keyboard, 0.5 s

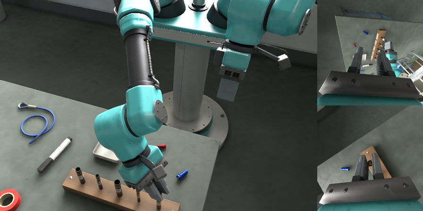R 1 668 315, 46 78 -42, -67 0 -74, 13. L 162 511 492, -16 91 -38, -32 -41 -85, 34. Camera 788, 0 75 66, 100 0 0

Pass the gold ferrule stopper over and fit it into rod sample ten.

R> f2 w1 x13
